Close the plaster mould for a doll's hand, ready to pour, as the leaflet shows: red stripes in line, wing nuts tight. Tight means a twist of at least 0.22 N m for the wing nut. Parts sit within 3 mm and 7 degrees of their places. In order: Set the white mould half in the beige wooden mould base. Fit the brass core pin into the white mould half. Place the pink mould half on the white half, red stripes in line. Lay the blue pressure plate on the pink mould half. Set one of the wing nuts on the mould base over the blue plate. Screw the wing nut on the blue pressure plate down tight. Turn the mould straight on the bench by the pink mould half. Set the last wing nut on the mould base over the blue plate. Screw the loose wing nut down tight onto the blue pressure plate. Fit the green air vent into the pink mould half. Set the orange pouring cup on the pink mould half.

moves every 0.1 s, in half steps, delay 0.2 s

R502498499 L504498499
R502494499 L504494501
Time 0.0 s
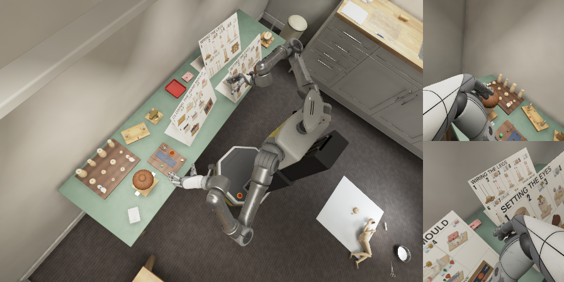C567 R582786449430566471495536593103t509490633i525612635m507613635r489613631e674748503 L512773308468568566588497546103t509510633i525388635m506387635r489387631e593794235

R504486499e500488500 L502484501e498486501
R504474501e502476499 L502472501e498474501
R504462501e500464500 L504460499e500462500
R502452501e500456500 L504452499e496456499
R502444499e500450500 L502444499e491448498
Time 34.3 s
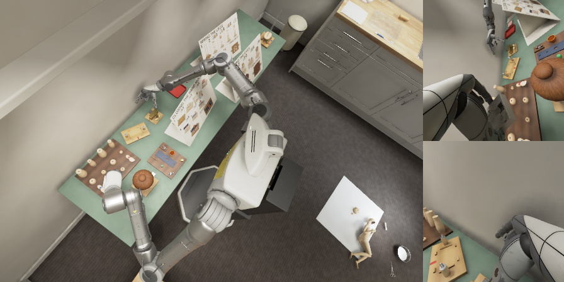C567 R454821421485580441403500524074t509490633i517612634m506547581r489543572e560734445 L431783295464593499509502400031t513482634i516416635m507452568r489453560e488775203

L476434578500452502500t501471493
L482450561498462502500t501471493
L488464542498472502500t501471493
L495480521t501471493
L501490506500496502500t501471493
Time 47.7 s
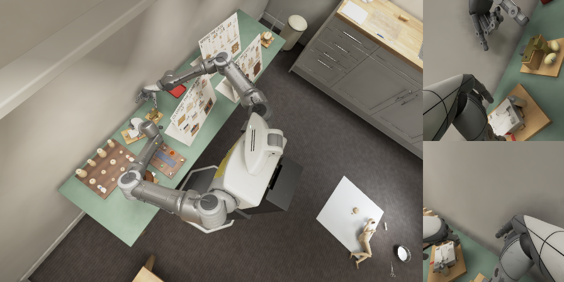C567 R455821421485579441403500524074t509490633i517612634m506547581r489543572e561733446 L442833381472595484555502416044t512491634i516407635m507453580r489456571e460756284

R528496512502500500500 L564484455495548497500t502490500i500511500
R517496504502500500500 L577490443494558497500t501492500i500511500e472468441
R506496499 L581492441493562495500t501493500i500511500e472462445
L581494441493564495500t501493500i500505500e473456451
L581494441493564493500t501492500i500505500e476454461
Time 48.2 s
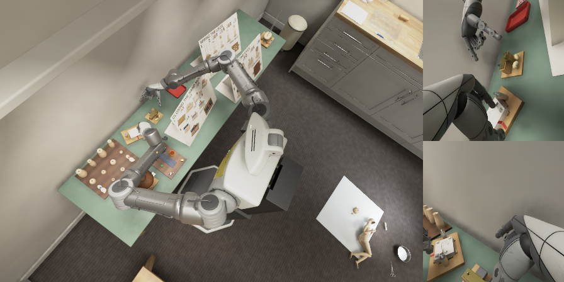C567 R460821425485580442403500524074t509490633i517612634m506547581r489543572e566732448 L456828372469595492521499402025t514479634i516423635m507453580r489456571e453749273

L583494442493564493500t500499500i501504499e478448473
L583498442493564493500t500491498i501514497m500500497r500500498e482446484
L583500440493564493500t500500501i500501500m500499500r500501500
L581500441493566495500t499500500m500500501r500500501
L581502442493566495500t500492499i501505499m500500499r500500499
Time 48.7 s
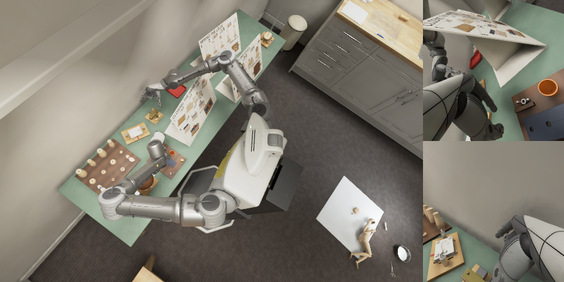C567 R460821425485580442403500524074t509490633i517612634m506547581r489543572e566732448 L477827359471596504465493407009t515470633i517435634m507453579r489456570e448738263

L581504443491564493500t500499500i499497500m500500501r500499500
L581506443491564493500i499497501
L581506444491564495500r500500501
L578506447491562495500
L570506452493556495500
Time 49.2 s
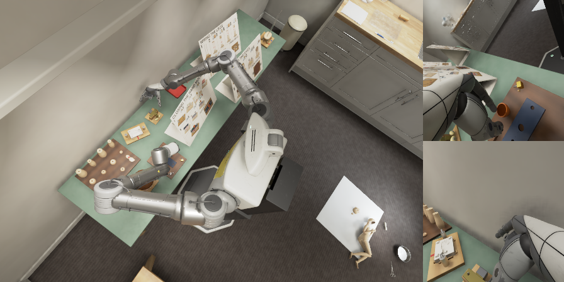C567 R460821425486580442403500524074t509490633i517612634m506547581r489543572e566732448 L498828345480597514419491442011t515469634i516430635m507453581r489456571e445725268

L555504460494544497500
L536502471495530497500
L520502483496516499500
L507500493498506498500
hold
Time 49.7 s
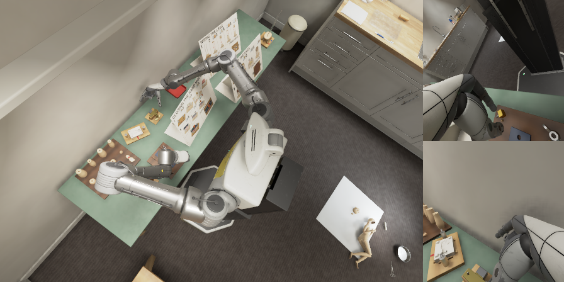C567 R460821425485580442403500524074t509490633i517612634m506547581r489543572e566732448 L513829335488598516403492477012t515470634i516429636m507453581r489456571e447716284

hold
L502500498
hold
R501496494 L502500498
L502500500
hold
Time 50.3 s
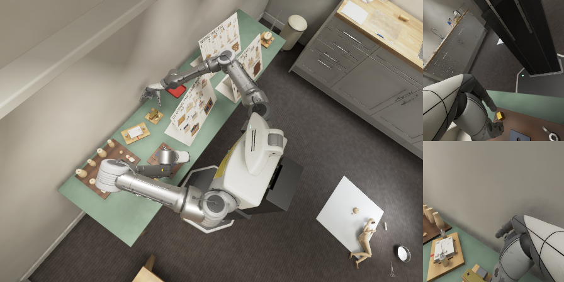C567 R460821425485580442403500524074t509490633i517612634m506547581r489543572e566732448 L513829335488598515403492478012t515470634i516429636m507453581r489456571e448715286

L502500498
hold
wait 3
L506510503
L514520510
L518528514
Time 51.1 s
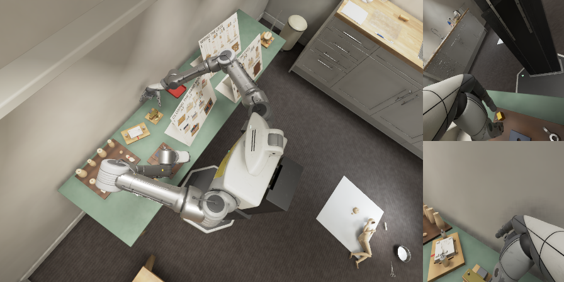C567 R460821424485580442403500524074t509490633i517612634m506547581r489543572e565732448 L513830335488598515403492478012t515470634i516429636m507453581r489456571e448715286

L518530512
L511530507502502502500
L506524499
L500514498
hold
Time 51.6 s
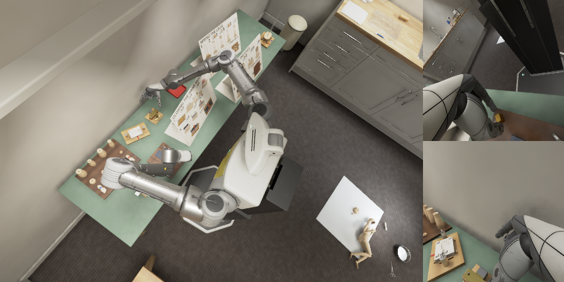C567 R460821424485580442403500524074t509490633i517612634m506547581r489543572e565731448 L517837338488598515403492479012t515470634i516429636m507453581r489456571e450723290

hold
R501498496 L502498498
hold
Lt500496500i500505500
Lt501495500i501506500
Li501507500
Lt501496500
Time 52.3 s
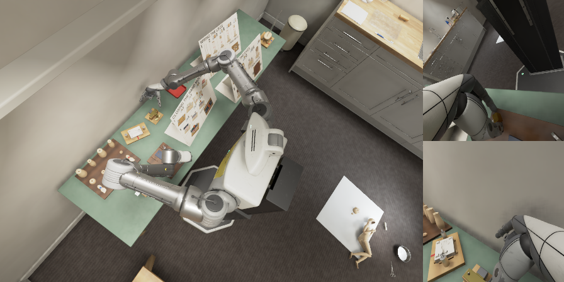C567 R460821424485580442403500524074t509490633i517612634m506547581r489543572e565732448 L517839338488598516403491479011t515469634i516430636m507453581r489456571e450725290

Lt499500500
Lt500496499i500506498m500500499r500500499
Lt500491497i501510496m500500496r500500497
Lt501489497i502511496
Lt501489497m500500496r500500497
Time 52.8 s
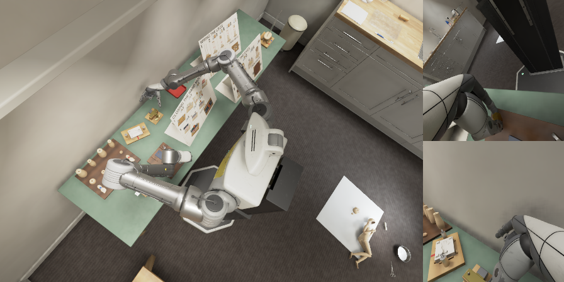C567 R460821424485580442403500524074t509490633i517612634m506547581r489543572e565732448 L517839338488598516403491479005t516466634i517437636m507453580r489456571e450725290

Lt501488497i502511497m500500497r500500497
Lt501488497m500500497r500500497
Lt501489497m500500497r500500497
Lt501489497m500500497r500499497
Lt500490497i501510496m500500497r500499497
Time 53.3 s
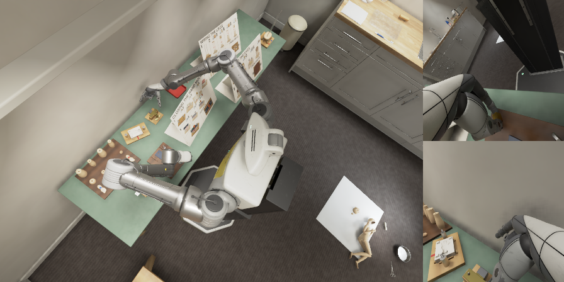C567 R460821424485580442403500524074t509490633i517612634m506547581r489543572e565732448 L517839338488598516403491479003t516465634i518437636m507452574r489456566e450725290

Lt501491497m500500497r500499497
L500498498t500491498i501509497m500500497
Lt501490497i502510497m500500497r500499498
L499498496t501489497m500499497
Lt501489496i502511496r500498499
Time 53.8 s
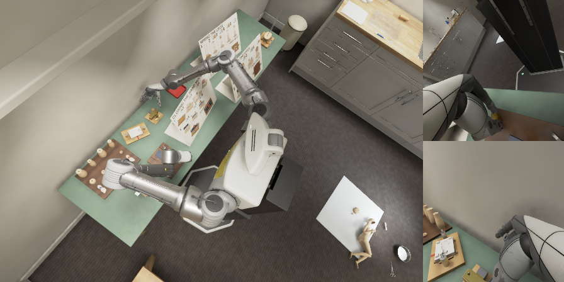C567 R460821424485580442403500524074t509490633i517612634m506547581r489543572e565732448 L517839338488598516403491479004t516465634i517437635m507452570r489455561e450725290

Lt501489497
Lt501489497
Lt501489497
hold
hold
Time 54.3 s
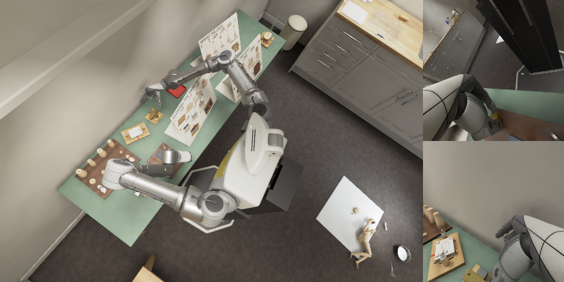C567 R460821424485580442403500524074t509490633i517612634m506547581r489543572e565731448 L516839338488598516403491479004t516465634i518437635m507451567r489453560e450725289

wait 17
L500476498
L500448498
L502414498
L502390498
L502376498
L500372498500498500500
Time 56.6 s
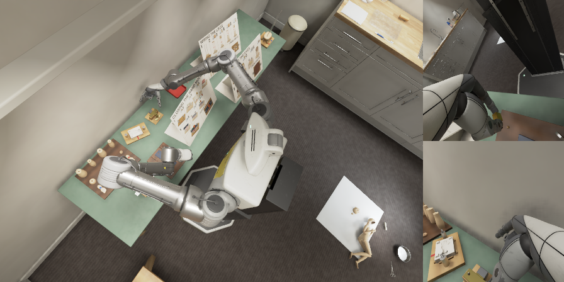C567 R460821424486580442403500524074t509490633i517612634m506547581r489543572e565732448 L516826338488598516403491479004t516465634i518437635m507451567r489453560e449716290

L498372500498496500500
L493370505498492500500
L485372510498486502500
L474376518501478504500
L459390528501466508500
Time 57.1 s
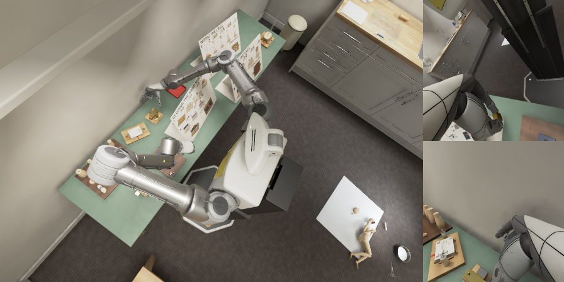C567 R460821424486580442403500524074t509490633i517612634m506547581r489543572e565732448 L515793339487598515404491475004t516465634i518437635m507451567r489453560e452682288

L447408538499454510500
L438440545500446512500
L432468550500444514500e514478496
L428488550500442514500e503502510
L430496550500442516500e498512518
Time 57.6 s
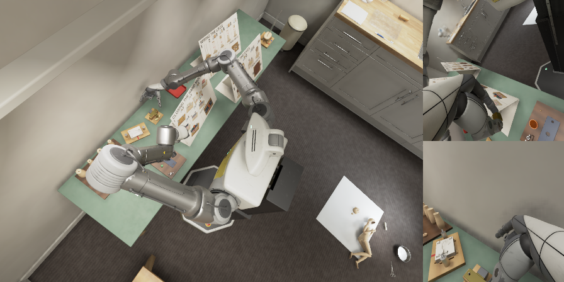C567 R460821424485580442403500524074t509490633i517612634m506547581r489543572e565732448 L504771347476597509417484446004t516465634i518437635m507451567r489453560e461655279

L432500550502442516500e498516527
L430500550502442516500e503514536
L430500552502442516500
L430502550500442516500
L428502550500442516500
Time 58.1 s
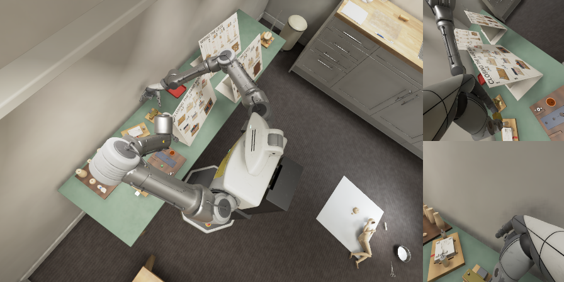C567 R460821424485580442403500524074t509490633i517612634m506547581r489543572e565731448 L483769361463592490462475411004t516465634i518437635m507451567r489453560e462656284

L428500552502442516500e527508565
L428502552502442516500e532514572
L428510550502444516500e530524575
L432528548500446516500
L435550543500448514500
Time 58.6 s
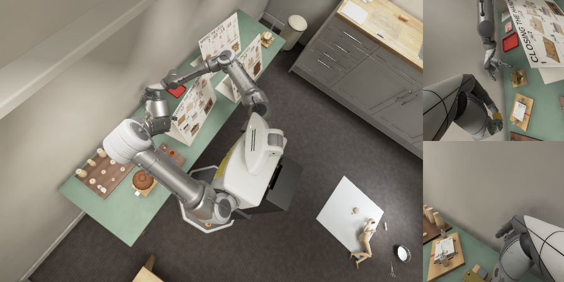C567 R460821424485580442403500524074t509490633i517612634m506547581r489543572e565731448 L464770374463588470515473405004t516465634i518437635m507451567r489453560e468657299

L446572536500458512500
L459584526501470510500e505592564
L472588516501480510500e496596547
L483588510501486508500e479610525
L491586505501490504500e467620507
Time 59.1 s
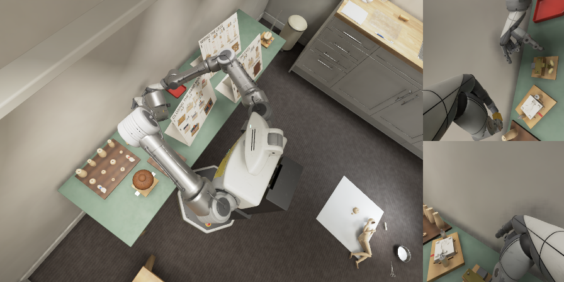C567 R460821424485580442403500524074t509490633i517612634m506547581r489543572e565731448 L450786383469584456552476418004t516465634i518437635m507451567r489453560e472672317

L492586501502494502500e465624497
L496584501502498502500e470622490
L498584498e481616491
L499580496500500502500e491606493
L501580496e497606490
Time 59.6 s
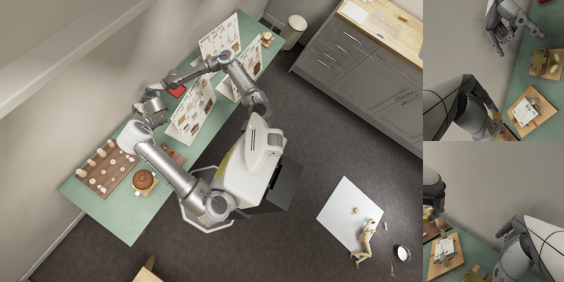C567 R460821424485580442403500524074t509490633i517612634m506547581r489543572e565731448 L447807385471584454558477422004t516465634i518437635m507451567r489453560e466699319

L503578495e503596492
L503578495e515582504
L503568495
L501554496
L501530496
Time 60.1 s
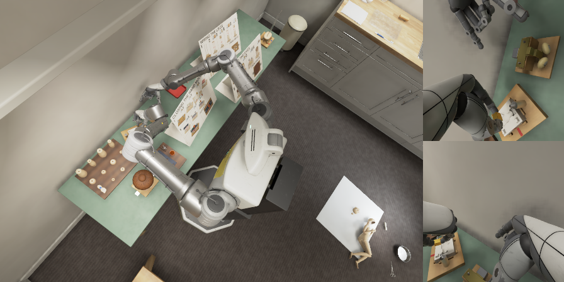C567 R460821424485580442403500524074t509490633i517612634m506547581r489543572e565731448 L447827385471583453559477422004t516465634i518437635m507451567r489453560e465722317

hold
hold
hold
L502498498
hold
hold
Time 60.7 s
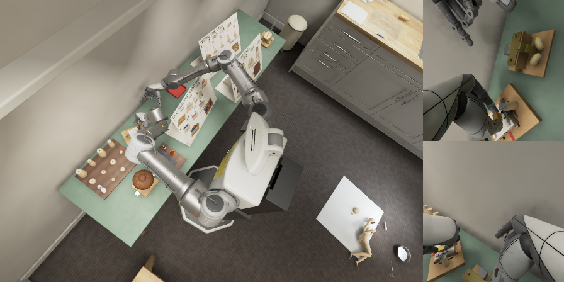C567 R460821424485580442403500524074t509490633i517612634m506547581r489543572e565731448 L447832385470584454558478422004t516465634i518437635m507451567r489453560e467728318

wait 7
Lt502488497i501510497
hold
hold
hold
hold
Lt502491497
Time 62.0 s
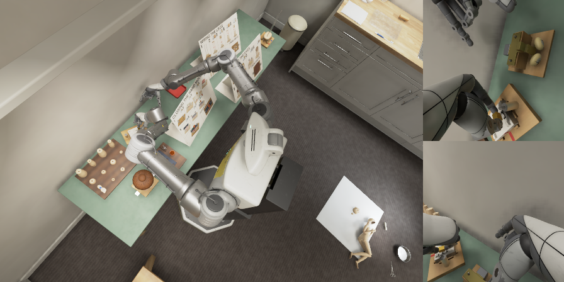C567 R460821424485580442403500524074t509490633i517612634m506547581r489543572e565731448 L447832385470584454558478422003t516464634i517436636m507451567r489453560e467729318

hold
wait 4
L502506500502496502500
L502512502504494501500
L502512502504494499500
L500508498
